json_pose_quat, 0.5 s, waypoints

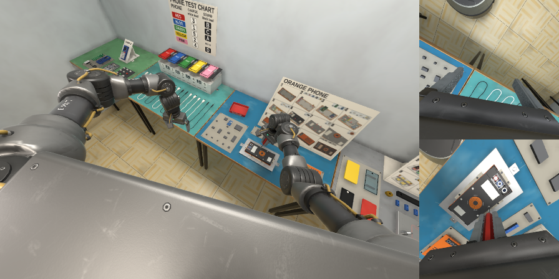R 612 -192 92, 0 0 -100, 72 70 0, 16. L 532 314 170, 0 0 -100, 0 100 0, 110. Base. Camera 114 18 841, 50 13 -86, 26 -97 0
{"right": {"position": [0.612, -0.192, 0.092], "rotation": [0.001, -0.389, -0.921, -0.001], "gripper": 0.016}, "left": {"position": [0.532, 0.314, 0.170], "rotation": [0.000, 0.000, 1.000, 0.000], "gripper": 0.110}, "base": [0.000, 0.000, 0.000]}

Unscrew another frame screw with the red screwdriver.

{"right": {"position": [0.611, -0.191, 0.090], "rotation": [0.000, 0.146, -0.989, 0.001], "gripper": 0.000}, "left": {"position": [0.532, 0.315, 0.169], "rotation": [-0.001, 0.000, 1.000, 0.000]}}
